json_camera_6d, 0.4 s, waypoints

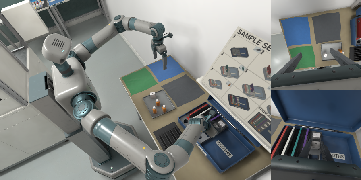R 498 225 1006, 70 18 69, 44 64 -62, 39. L 177 -201 1176, 18 62 77, 40 67 -63, 128. Base. Camera 1078, -18 -62 -77
{"right": {"position": [0.498, 0.225, 1.006], "rotation": [0.555, -0.744, -0.372, 0.444, 0.644, -0.623], "gripper": 0.039}, "left": {"position": [0.177, -0.201, 1.176], "rotation": [0.900, -0.417, 0.128, 0.398, 0.669, -0.628], "gripper": 0.128}, "base": [0.000, 0.000, 0.000]}

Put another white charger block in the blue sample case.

{"right": {"position": [0.499, 0.232, 1.015], "rotation": [0.555, -0.744, -0.373, 0.444, 0.644, -0.623], "gripper": 0.000}, "left": {"position": [0.178, -0.201, 1.176], "rotation": [0.900, -0.417, 0.127, 0.398, 0.669, -0.628], "gripper": 0.128}, "base": [0.000, 0.000, 0.000]}
